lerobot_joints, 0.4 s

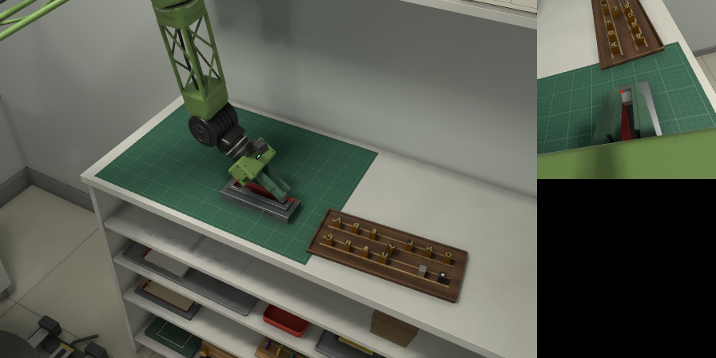R joints -6 61 109 -124 47 -11, 951 -59 55, 59 -56 -59, -69 -73 0, 16. Torso joints 814. Base. Camera 664 -961 924, 20 73 -65, 97 -25 1
{"j1.pos": -5.7, "j2.pos": 60.7, "j3.pos": 108.8, "j4.pos": -123.9, "j5.pos": 47.5, "j6.pos": -10.9, "grip.pos": 15, "t1.pos": 814.1, "forward.pos": 0.0, "left.pos": 0.0, "turn_left.pos": 0.0}

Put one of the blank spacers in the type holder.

{"j1.pos": -5.5, "j2.pos": 61.6, "j3.pos": 108.5, "j4.pos": -124.5, "j5.pos": 47.7, "j6.pos": -10.3, "grip.pos": 0, "t1.pos": 814.1, "forward.pos": 0.1, "left.pos": 0.2, "turn_left.pos": 0.0}
